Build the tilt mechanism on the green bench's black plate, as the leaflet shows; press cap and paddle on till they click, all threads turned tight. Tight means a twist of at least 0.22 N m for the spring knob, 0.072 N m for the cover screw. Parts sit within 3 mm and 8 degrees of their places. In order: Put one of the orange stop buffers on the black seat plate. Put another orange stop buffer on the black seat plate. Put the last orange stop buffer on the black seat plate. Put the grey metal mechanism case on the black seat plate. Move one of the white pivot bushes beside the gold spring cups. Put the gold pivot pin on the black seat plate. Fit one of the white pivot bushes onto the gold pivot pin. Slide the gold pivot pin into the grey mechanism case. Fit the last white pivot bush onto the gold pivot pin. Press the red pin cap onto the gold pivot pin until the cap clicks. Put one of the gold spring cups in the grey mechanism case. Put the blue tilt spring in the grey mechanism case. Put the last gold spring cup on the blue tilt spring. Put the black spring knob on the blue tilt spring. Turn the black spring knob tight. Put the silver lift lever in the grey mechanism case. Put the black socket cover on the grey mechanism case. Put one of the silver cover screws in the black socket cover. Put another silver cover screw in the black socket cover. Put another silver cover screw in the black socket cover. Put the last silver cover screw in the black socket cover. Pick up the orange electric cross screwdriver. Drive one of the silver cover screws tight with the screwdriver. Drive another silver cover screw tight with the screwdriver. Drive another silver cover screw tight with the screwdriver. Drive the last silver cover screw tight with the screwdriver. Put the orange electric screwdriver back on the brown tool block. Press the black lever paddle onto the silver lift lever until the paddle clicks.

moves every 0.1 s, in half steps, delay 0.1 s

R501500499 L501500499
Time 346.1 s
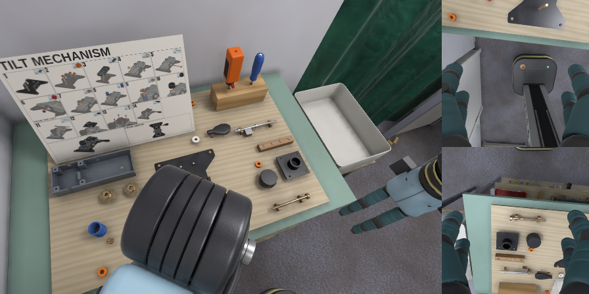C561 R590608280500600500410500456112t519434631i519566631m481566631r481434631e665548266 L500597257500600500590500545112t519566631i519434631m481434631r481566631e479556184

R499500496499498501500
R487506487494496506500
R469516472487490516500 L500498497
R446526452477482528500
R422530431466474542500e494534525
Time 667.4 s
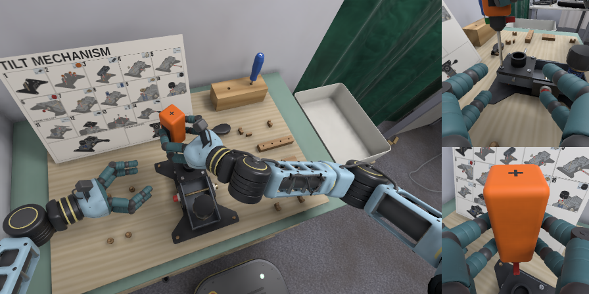C561 R486619323430534563567500574035t518475630i519526631m481526631r481475630e597624297 L465642300580522555557501418059t519538631i519462631m481463632r481538631e438605198

R503484497e496488507
R503482497
R506482492
R510484479
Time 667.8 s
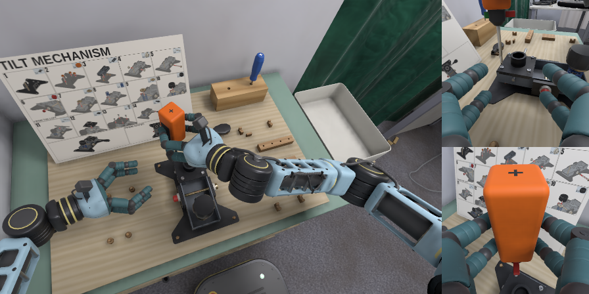C561 R486616322430534563567500574035t518475630i519526631m481526631r481475630e596622298 L465642300580522555557500418059t519538631i519462631m481463632r481538631e438605198

R518490456
R524496436
R527500428e501516490
R526502432e500512492
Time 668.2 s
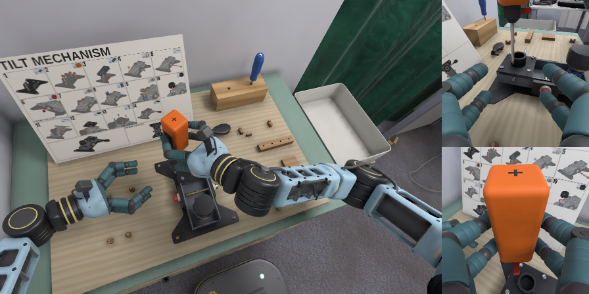C561 R490615311430534563567500574035t518475630i519526631m481526631r481475630e597624297 L465642299580522555557501418059t519538631i519462631m481463632r481538631e438605198

R518502453
hold
hold
hold
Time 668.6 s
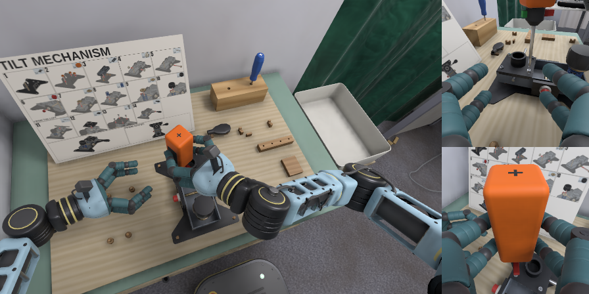C561 R491616307430534563567500574035t518475630i519526631m481526631r481475630e597625296 L465642299580522555557501418059t519538631i519462631m481463632r481538631e438605198

R503504497
R503510497
R503516497
R503514497
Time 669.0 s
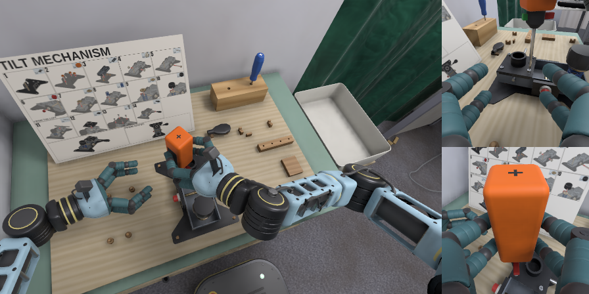C561 R491617307430534563567500574035t518475630i519526631m481526631r481475630e597626296 L465642299580522555557501418059t519538631i519462631m481463632r481538631e438605198

R503514497
R503514497
R501516499
hold
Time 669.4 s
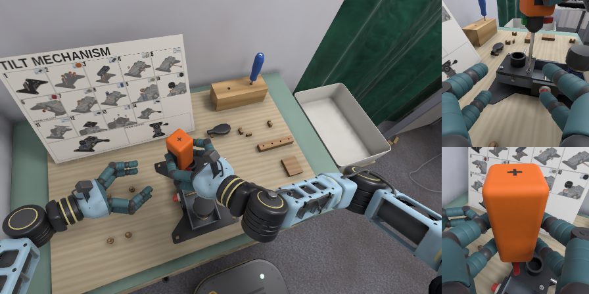C561 R491618307430533563567500574035t519474630i519526631m481526631r481475630e598627295 L465642299580522555557501418059t519538631i519462631m481463632r481538631e438605198

hold
Rt500523492i500465483m500464483r500535484
hold
R501514501
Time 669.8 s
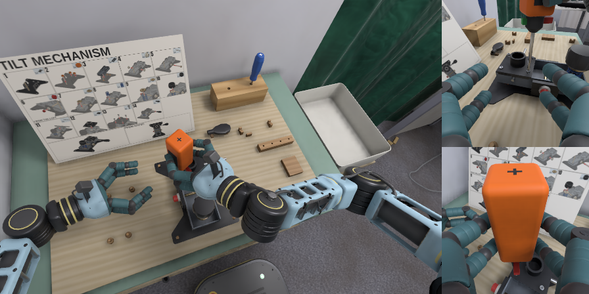C561 R491618307430533563567500574035t519475630i519526631m481526631r481475630e598627295 L465642299580522555557501418059t519538631i519462631m481463632r481538631e438605199

hold
R501514501
hold
R501514501
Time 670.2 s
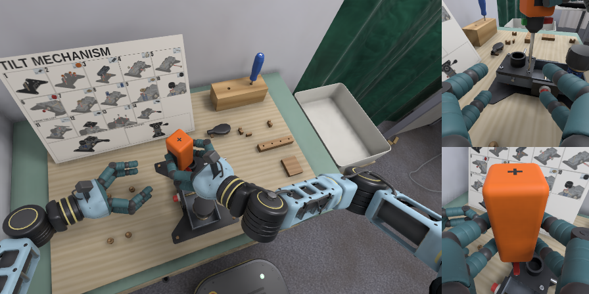C561 R491618307430533563567500574035t519475630i519526631m481526631r481475630e598627295 L465642299580522555557501418059t519538631i519462631m481463632r481538631e438605199

hold
hold
hold
R501514501
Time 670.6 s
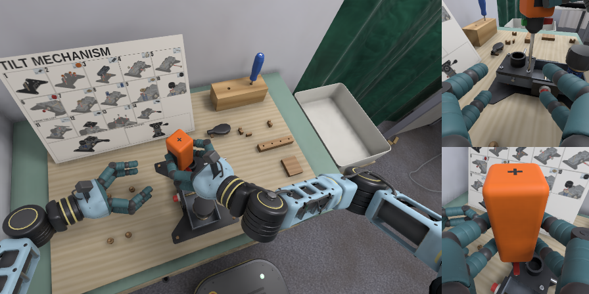C561 R491619307430533563567500574035t519475630i519526631m481526631r481475630e598627295 L465642299580522555557501418059t519538631i519462631m481463632r481538631e438605199

hold
hold
hold
hold
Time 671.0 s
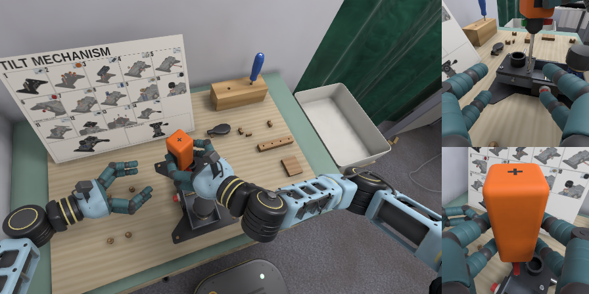C561 R491619307430533563567500574035t519475630i519526631m481526631r481475630e598627295 L465642299580522555557501418059t519538631i519462631m481463632r481538631e438605199

hold
hold
hold
R501514499
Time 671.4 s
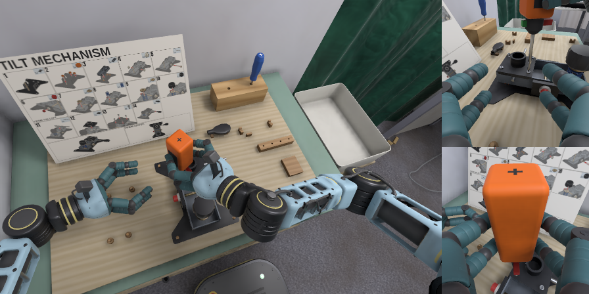C561 R491619307430533563567500574035t519475630i519526631m481526631r481475630e598627295 L465642299580522555557501418059t519538631i519462631m481463632r481538631e438605199

hold
hold
R501512501
hold
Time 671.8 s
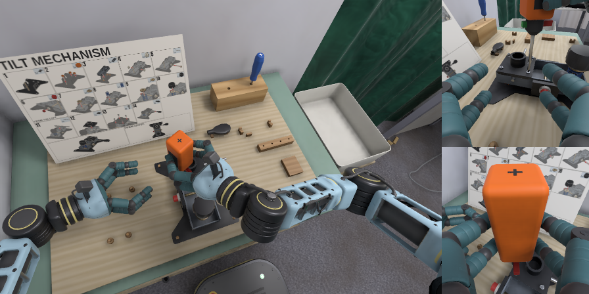C561 R491619307430533563567500575035t519474630i519526631m481526631r481475630e598627295 L465642299580522555557501418059t519538631i519462631m481463632r481538631e438605199

hold
hold
hold
R504512501
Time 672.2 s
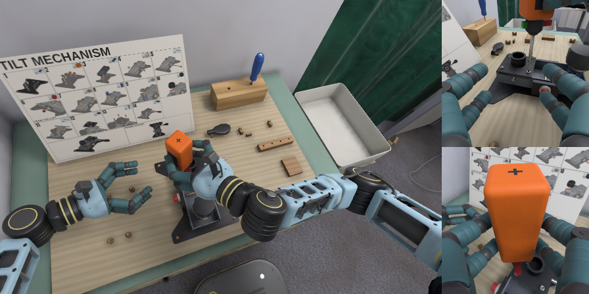C561 R491619307429533562565499576035t518475630i519526631m481527631r481476630e598627295 L465642299580522555557501418059t519538631i519462631m481463632r481538631e438605198

Ri500464483m500462482
hold
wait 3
R501504501
R501498501
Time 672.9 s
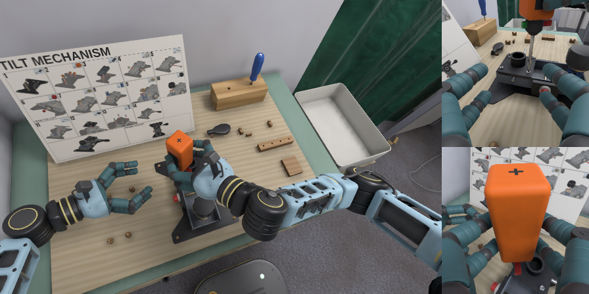C561 R491619307429533562565499576035t519475630i519526631m481527631r481476630e599627295 L465642299580522555557501418059t519538631i519462631m481463632r481538631e438605199

R501496501
R503498500499502499500
R504498501500490500500e517490511
R504498501500478500500
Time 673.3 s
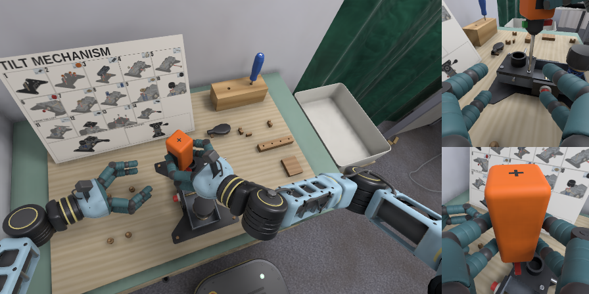C561 R491619307429534561565499576035t518475630i519526631m481527631r481475630e599627296 L465642300580522555557501418059t519538631i519462631m481463632r481538631e438605198

R504496501499480501500
R506494500
R504492499
R503488497
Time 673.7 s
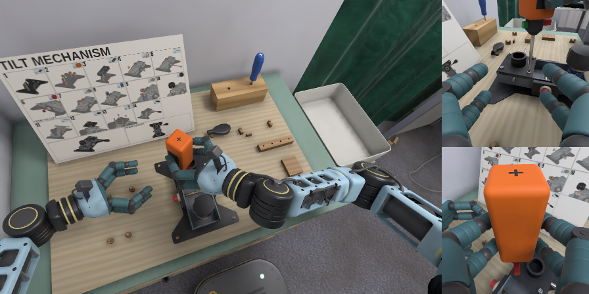C561 R491619307423534553557500582035t518475630i519526631m481527631r481475630e603626298 L465642300580522555557500418059t519538631i519462631m481463632r481538631e438605198

R503486497
R504484499
R510484501
R518484504
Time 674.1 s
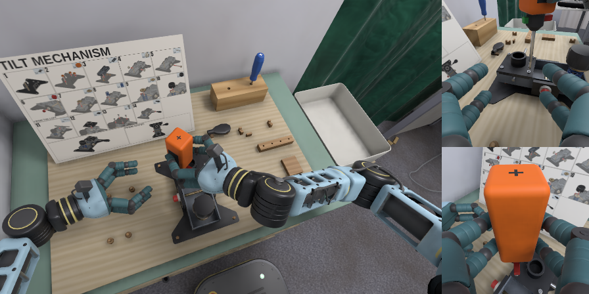C561 R491617307423534553557500582035t518475630i519526631m481527631r481475630e603625298 L465642299580522555557501418059t519538631i519462631m481463632r481538631e438605198

R540490511
R559494517e559496511
R569500521
R565502520
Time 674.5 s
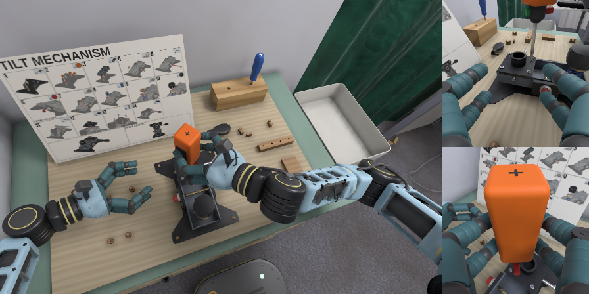C561 R498616310423534553557500582035t518475630i519526631m481527631r481475630e611624299 L465642299580522555557501418059t519538631i519462631m481463632r481538631e438605198

R544502513
hold
R507498501
hold
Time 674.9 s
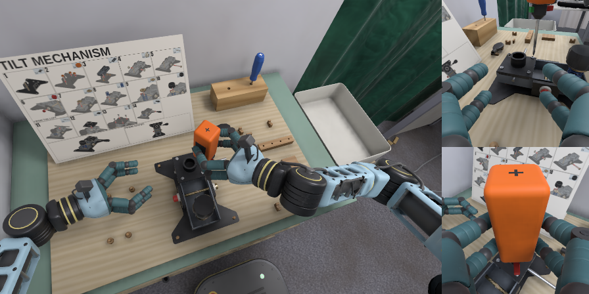C561 R505616312423534553557500582035t518475630i519526631m481527631r481475630e617625299 L465642299580522555557501418059t519538631i519462631m481463632r481538631e438605198

hold
hold
hold
R501504499
R501508499
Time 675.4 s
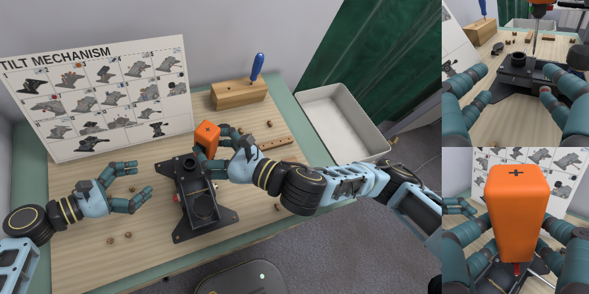C561 R505616312423534553557500582035t518475630i519526631m481527631r481475630e617625299 L465642299580522555557501418059t519538631i519462631m481463632r481538631e438605198

R503512500
R504512499
R504514499
R503514497
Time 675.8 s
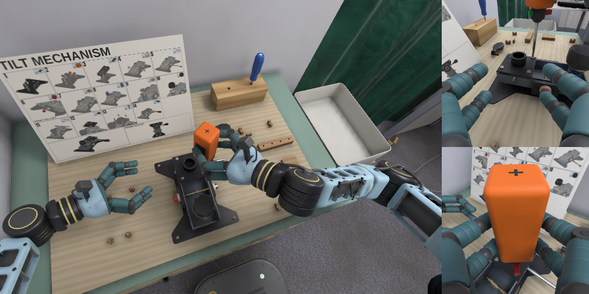C561 R505618312423534554557500582035t519475630i519526631m481527631r481475630e618626299 L465642299580522555557501418059t519538631i519462631m481463632r481538631e438605198

hold
hold
hold
R501514501
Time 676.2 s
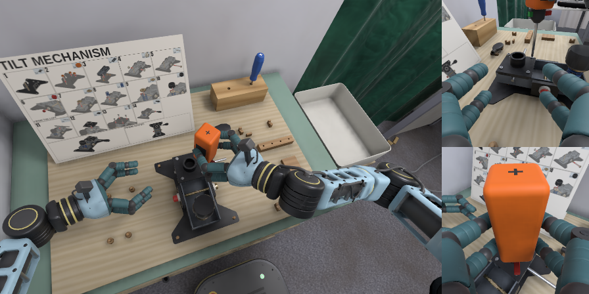C561 R505618312422533554557499582035t519475630i519526631m481527631r481475630e618626298 L465642299580522555557501418059t519538631i519462631m481463632r481538631e438605199

hold
hold
hold
hold
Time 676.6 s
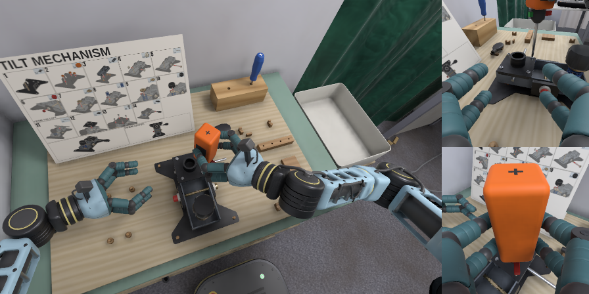C561 R505618312422533554557499582035t519475630i519526631m481527631r481475630e618626298 L465642299580522555557501418059t519538631i519462631m481463632r481538631e438605199

hold
hold
R501512501
hold
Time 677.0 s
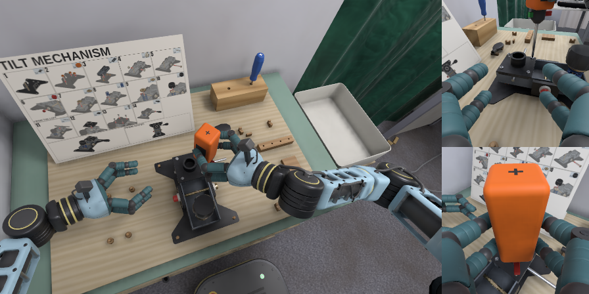C561 R505619312422533554557500582035t519475630i519526631m481527631r481475630e618626298 L465642299580522555557501418059t519538631i519462631m481463632r481538631e438605199

R501512501
R501512501499500499500
hold
hold
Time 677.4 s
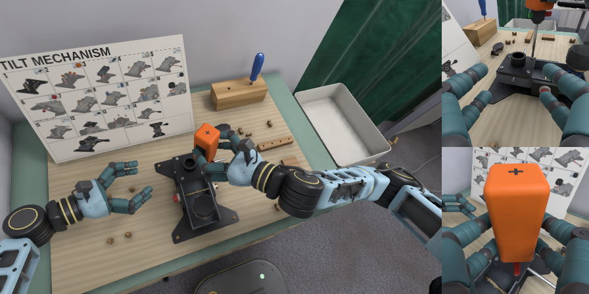C561 R505619312422533554557499582035t519475630i519526631m481527631r481475630e618626298 L465642299580522555557501418059t519538631i519462631m481463632r481538631e438605199

R501512501
hold
hold
R503512500
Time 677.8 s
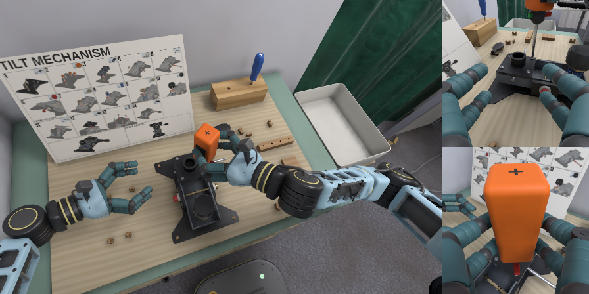C561 R505619312422533554557499582035t519475630i519526631m481527631r481475630e618626298 L465642299580522555557501418059t519538631i519462631m481463632r481538631e438605199

hold
hold
hold
R501512501
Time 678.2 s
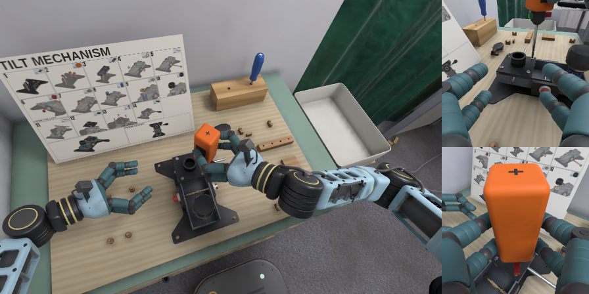C561 R505619312422533554557499582035t519475630i519526631m481527631r481475630e618626298 L465642299580522555557501418059t519538631i519462631m481463632r481538631e438605199

hold
hold
hold
hold
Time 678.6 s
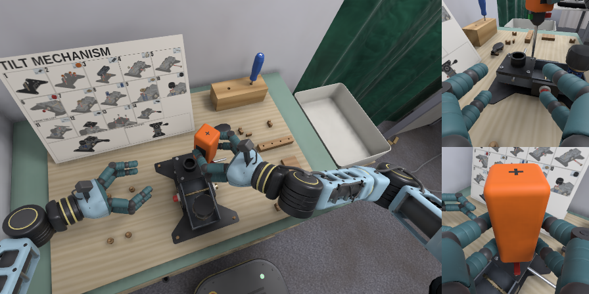C561 R505619312422533553556499583035t519475630i519526631m481527631r481475630e618626298 L465642299580522555557501418059t519538631i519462631m481463632r481538631e438605199

hold
hold
Rt500522492i500464482m500463481r500534485
hold
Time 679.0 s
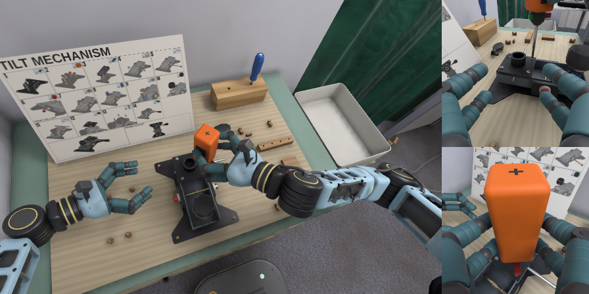C561 R505619312422533553556499583035t519475630i519526631m481527631r481475630e618626298 L465642299580522555557501418059t519538631i519462631m481463632r481538631e438605199

hold
hold
hold
R504504501i500463481m500461480
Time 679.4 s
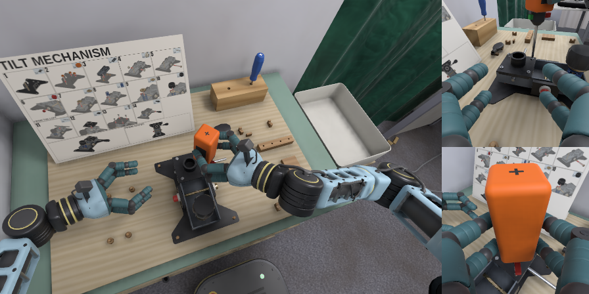C561 R505619312421533552555499584035t519475629i519526631m481527631r481476630e619626298 L465642299580522555557501418059t519538631i519462631m481463632r481538631e438605198

R503498500
R503496500e493496504
R501496501497502500500
R503498503500490500500
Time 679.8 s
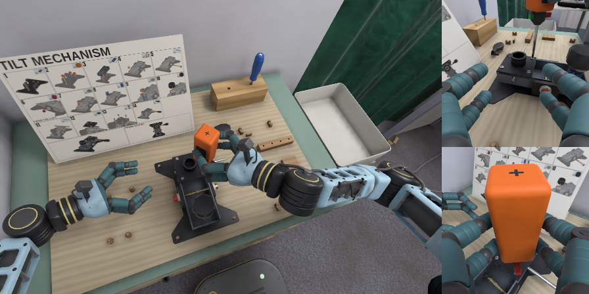C561 R505619312421534551554499584035t518475629i519526631m481527631r481476630e619625299 L465642300580522555557501418059t519538631i519462631m481463632r481538631e438605198

R504498501500478500500
R504496501500480500500
R506494500m499463481
R503490500
